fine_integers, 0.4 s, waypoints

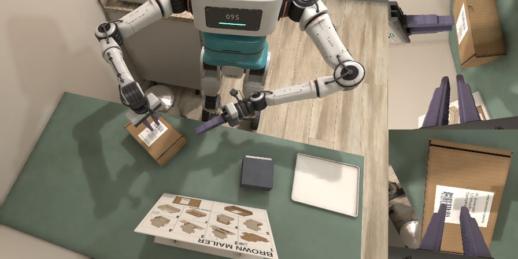R 517 -269 120, 0 0 -100, 83 -55 0, 25. L 520 -69 145, 55 -81 -19, -18 11 -98, 13. Base. Camera 863 88 1023, -36 -18 -91, -21 97 -11
51748,-26924,11969,27669,14830,-14,2453,52047,-6874,14533,-7359,20776,-17557,1314,0,0,0

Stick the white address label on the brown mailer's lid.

49246,-29520,13969,27670,14828,-13,6453,52028,-5854,15333,-7420,20618,-17499,5314,0,-13,2
